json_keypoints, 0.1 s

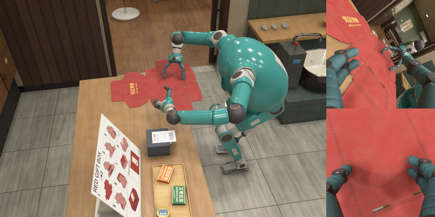R 451 -58 21, 19 48 -85, 96 -27 6, 99, tips 0 -60 145, 12 54 147, -12 57 146. L 554 223 106, 16 -98 -13, -57 -20 80, 76, tips 0 47 146, 12 -46 147, -12 -46 147. Base. Camera 654 1630 1218, -6 -76 -65, -99 11 -4
{"right": {"points": [427.9, -115.8, 123.6, 393.8, -41.4, 17.6, 507.9, -73.9, 24.8], "thumb": [0.0, -60.4, 145.4], "index": [11.5, 54.4, 146.5], "middle": [-11.5, 56.8, 146.4]}, "left": {"points": [535.2, 340.3, 121.2, 526.9, 213.4, 144.1, 581.7, 232.2, 67.7], "thumb": [0.0, 47.1, 145.6], "index": [11.5, -45.9, 146.7], "middle": [-11.5, -45.9, 146.7]}, "base": [0.0, 0.0, 0.000]}

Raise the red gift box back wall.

{"right": {"points": [441.0, -116.6, 119.3, 415.2, -45.0, 13.4, 512.6, -74.3, 18.8], "thumb": [0.0, -51.4, 146.3], "index": [11.5, 49.7, 147.5], "middle": [-11.5, 51.3, 147.4]}, "left": {"points": [550.9, 337.8, 120.7, 541.9, 210.8, 143.9, 597.1, 229.6, 67.0], "thumb": [0.0, 47.4, 145.6], "index": [11.5, -46.3, 146.7], "middle": [-11.5, -46.3, 146.7]}, "base": [-10.1, -1.9, 0.007]}
